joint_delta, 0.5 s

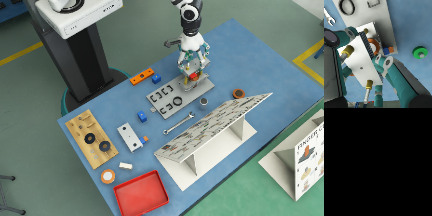R joints -27 34 100 -6 41 -70, 577 251 157, 12 -2 -99, -20 98 -4, 81, tips 0 -68 146, -2 -4 144, -4 5 143, -40 59 146, -64 -18 147. Torso joints 723. Base. Camera 1035 -326 1025, -36 33 -87, 67 74 0

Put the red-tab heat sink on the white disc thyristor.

R500553502489442513485t500533496i473513471m489474474r516455493l539516492 B500500500
